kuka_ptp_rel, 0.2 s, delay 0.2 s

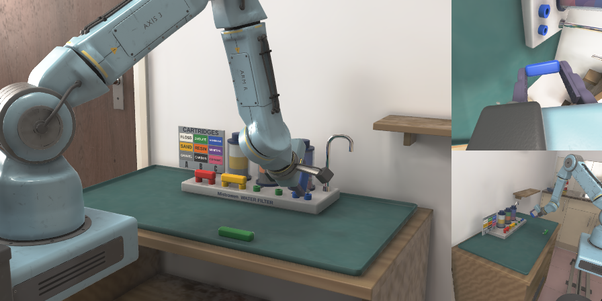R joints 28 49 -4 120 -20 -42 -80, 567 -241 87, 71 -10 -70, 71 13 70, 47. Torso joints 539. Base. Camera -559 -722 445, 84 50 -22, 51 -86 0

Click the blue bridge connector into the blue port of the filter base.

PTP_REL {A1 2.19, A2 0.06, A3 5.58, A4 -2.00, A5 4.39, A6 6.27, A7 9.82}
GRIP(23.0)
